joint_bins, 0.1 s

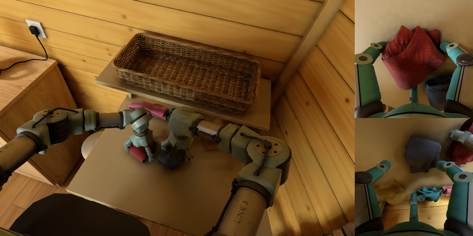R joints 88 23 -111 91 100 -76 43, 554 -109 114, 16 0 -99, 63 77 10, 103, tips 0 -61 147, 51 30 147, -51 30 147. L joints 65 13 -88 68 -140 92 22, 550 59 15, 2 0 -100, 99 -14 2, 114, tips 0 67 147, 56 -32 147, -56 -32 146. Torso joints 393. Base. Camera 118 -174 874, 60 13 -79, 29 -95 7

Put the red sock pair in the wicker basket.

128 128 128 128 128 128 128 248 128 126 128 129 129 128 127 129 128 128 128 128 128 128 128 128 172 128 126 128 126 130 128 131 129 128 128 128 128 128
